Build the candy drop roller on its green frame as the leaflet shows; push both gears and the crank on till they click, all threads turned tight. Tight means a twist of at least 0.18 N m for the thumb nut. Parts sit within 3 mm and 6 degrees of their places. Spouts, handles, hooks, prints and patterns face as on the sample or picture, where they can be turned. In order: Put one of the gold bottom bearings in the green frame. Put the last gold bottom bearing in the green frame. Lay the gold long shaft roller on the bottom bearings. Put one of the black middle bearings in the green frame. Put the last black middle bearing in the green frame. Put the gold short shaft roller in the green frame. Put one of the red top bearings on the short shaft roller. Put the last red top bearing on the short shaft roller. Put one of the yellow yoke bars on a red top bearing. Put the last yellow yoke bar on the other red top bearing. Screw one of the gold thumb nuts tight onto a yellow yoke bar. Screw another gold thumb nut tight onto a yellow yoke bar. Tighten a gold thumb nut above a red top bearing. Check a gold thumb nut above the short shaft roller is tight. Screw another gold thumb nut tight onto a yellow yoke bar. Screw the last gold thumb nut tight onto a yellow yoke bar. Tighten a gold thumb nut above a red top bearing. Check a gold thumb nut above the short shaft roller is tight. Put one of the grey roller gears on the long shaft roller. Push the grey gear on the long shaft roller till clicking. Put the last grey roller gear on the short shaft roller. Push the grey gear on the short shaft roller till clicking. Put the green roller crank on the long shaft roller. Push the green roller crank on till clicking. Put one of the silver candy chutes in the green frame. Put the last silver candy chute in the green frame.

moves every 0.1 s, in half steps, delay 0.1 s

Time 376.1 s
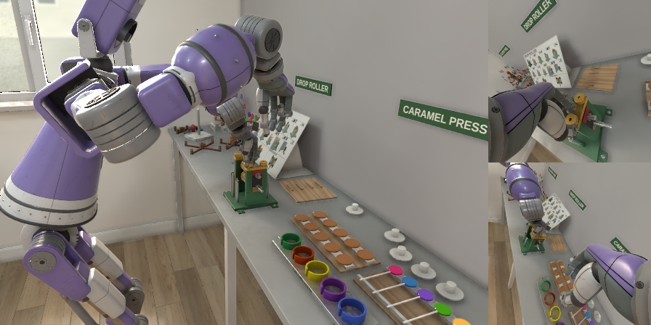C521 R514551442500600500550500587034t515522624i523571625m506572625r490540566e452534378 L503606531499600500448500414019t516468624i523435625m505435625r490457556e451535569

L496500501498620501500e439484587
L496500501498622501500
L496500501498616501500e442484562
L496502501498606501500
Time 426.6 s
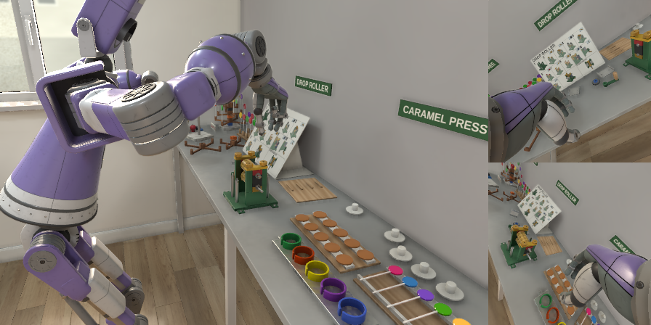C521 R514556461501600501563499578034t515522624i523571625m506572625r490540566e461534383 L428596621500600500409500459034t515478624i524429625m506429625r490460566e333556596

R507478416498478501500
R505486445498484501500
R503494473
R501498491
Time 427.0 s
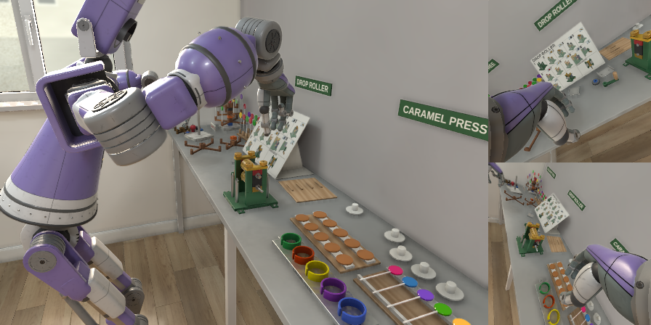C521 R515552444500600500550499587034t515522624i523571625m506572625r490540566e454535379 L427596621500600500409500459034t515478624i524429625m506429625r490460566e332556596

R500500500500500500500
hold
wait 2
B500501500
B500503500
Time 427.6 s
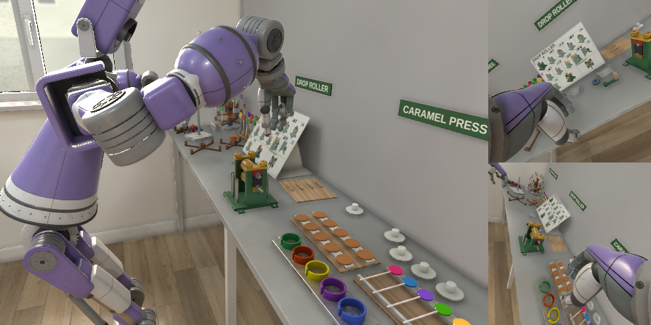C521 R515551443500600500549500587034t515522624i523571625m506572625r490540566e454535379 L428596621500600500409500459034t515478624i524429625m506429625r490460566e333556596

B501506500
B501509500
B501511500
B501513500
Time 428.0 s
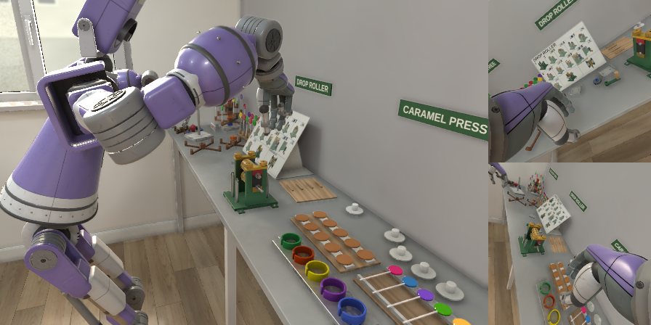C521 R514552445500600500549500587034t515522624i523571625m506572625r490540566e453535381 L427596624500600500409500459034t515478624i524429625m506429625r490460566e332556598

B502516500
B503518499
B503520499
B503523500
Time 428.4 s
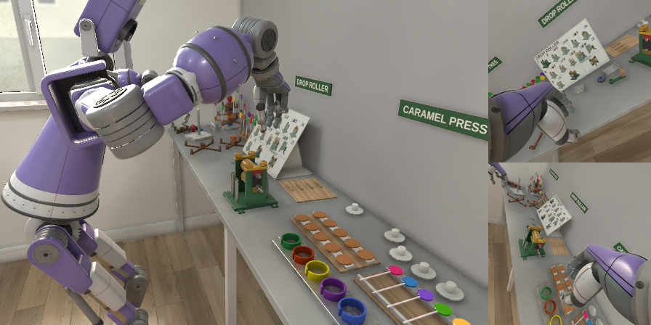C521 R513551452500600500549500587034t515522624i523571625m506572625r490540566e452535387 L426596630500600500409500459034t515478624i524429625m506429625r490460566e331556604

B502525500
B503526500
B503528499
B504530499
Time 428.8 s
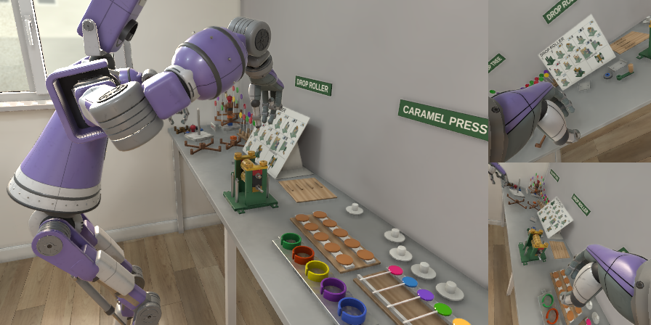C521 R510551462500600500549500587034t515522624i523571625m506572625r490540566e449535396 L423596640500600500409500459034t515478624i524429625m506429625r490460566e328556614

B504533499
B504534500
B504535500
B504537499
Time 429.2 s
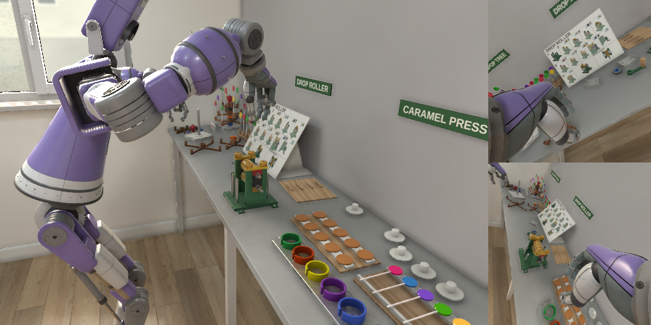C521 R507551475500600500549500587034t515522624i523571625m506572625r490540566e446535409 L420596654500600500409500459034t515478624i524429625m506429625r490460566e325556627

B504538499
B504539499
B505540500
B505540500
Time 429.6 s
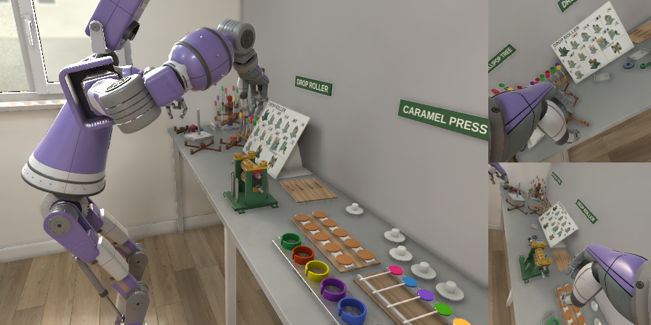C521 R503551489500600500549500587034t515522624i523571625m506572625r490540566e442535424 L417596669500600500409500459034t515478624i524429625m506429625r490460566e322556642

B505542499
B505542499
B505543499
B505543500
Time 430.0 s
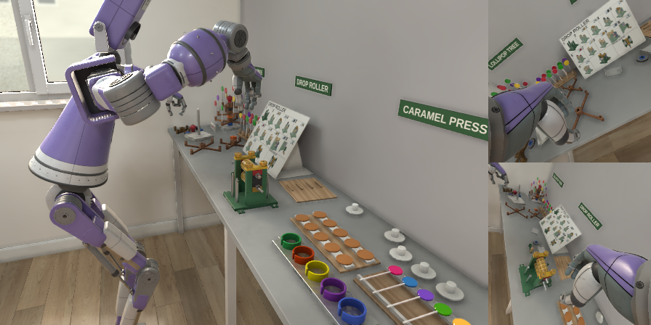C521 R499551506500600500549500587034t515522624i523571625m506572625r490540566e438535440 L413596685500600500409500459034t515478624i524429625m506429625r490460566e318556659

B505544499
B505543499
B505543499
B505542500
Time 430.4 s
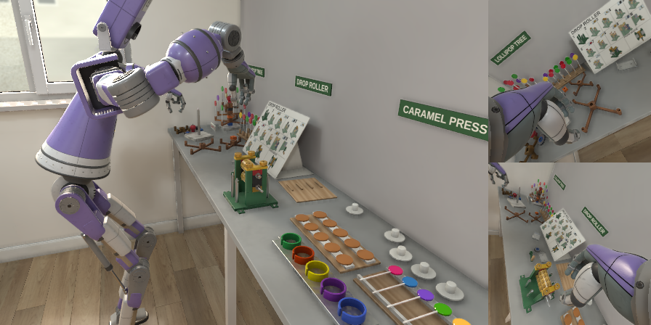C521 R495552523500600500550500587034t515522624i523571625m506572625r490540566e434535457 L409596703500600500409500460034t515478624i524429625m506429625r490460566e314556676

B505542500
B505542499
B505540499
B505540499
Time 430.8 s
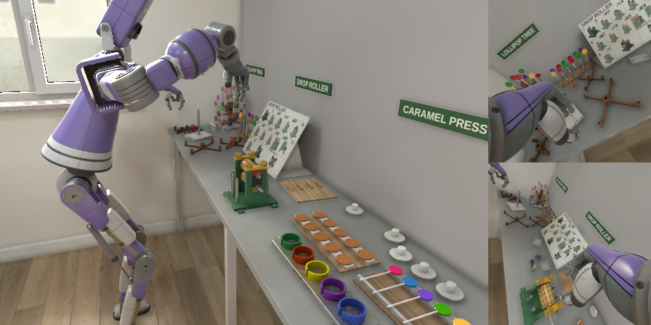C521 R491551540500600500550500587034t515522624i523571625m506572625r490540566e430535474 L405596719500600500408500460034t515478624i524429625m506429625r490460566e310556693

B504539499
B504538499
B504536500
B504534500
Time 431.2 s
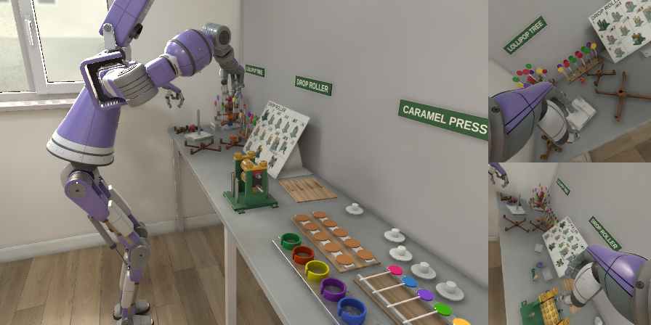C521 R487551555500600500550500587034t515522624i523571625m506572625r490540566e425535490 L402596735500600500408500460034t515478624i524429625m506429625r490460566e307556709

B504533500
B504532499
B504530499
B503528499
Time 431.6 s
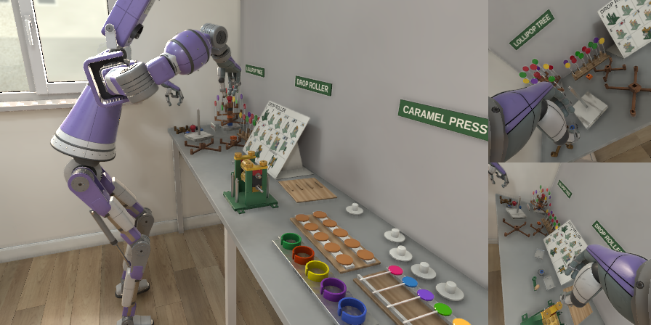C521 R484551568500600500550500587034t515522624i523571625m506572625r490540566e422535503 L399596748500600500408500460034t515478624i524429625m506429625r490460566e304556722

B503526500
B503524500
B503522500
B502519499
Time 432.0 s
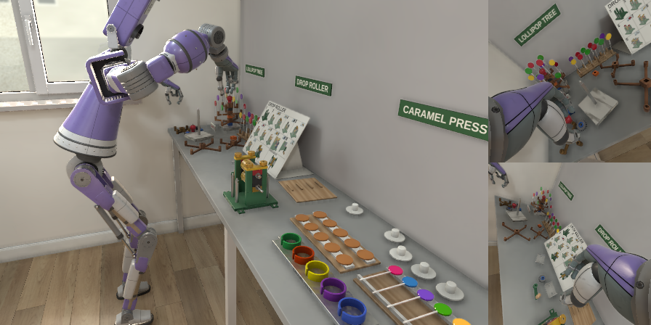C521 R482551578500600500550500587034t515522624i523571625m506572625r490540566e420535514 L397596758500600500408500460034t515478624i524429625m506429625r490460566e302556733

B502517500
B502515500
B501512500
B501510499
